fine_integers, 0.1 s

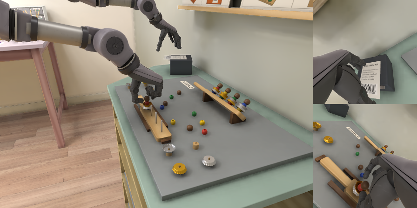R 340 -396 55, 0 0 -100, 100 4 0, 17, tips 15 23 109, 23 68 110, 5 43 69, -11 41 62, -27 38 56. L 622 -25 130, 0 0 -100, -100 0 0, 96, tips 15 12 123, 26 -105 124, 5 -106 125, -16 -106 122, -40 -102 103. Base. Camera 97 -961 351, 39 81 -45, 90 -44 -2
33990,-39644,5501,21755,22605,-39,1718,1523,2331,10856,2276,6753,10982,500,4345,6945,-1144,4057,6191,-2710,3757,5616,62236,-2518,13022,-22218,22210,0,9600,1502,1196,12309,2592,-10541,12444,500,-10617,12530,-1611,-10633,12168,-3972,-10201,10319,0,0,0

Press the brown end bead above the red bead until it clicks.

33994,-39643,5510,21754,22604,-38,1697,1557,2365,10855,2291,6758,10985,500,4372,7326,-1151,3983,6559,-2710,3757,5916,62246,-2539,13032,-22218,22211,0,9600,1500,1195,12309,2592,-10541,12444,500,-10617,12531,-1612,-10633,12168,-3972,-10201,10319,10,9,1
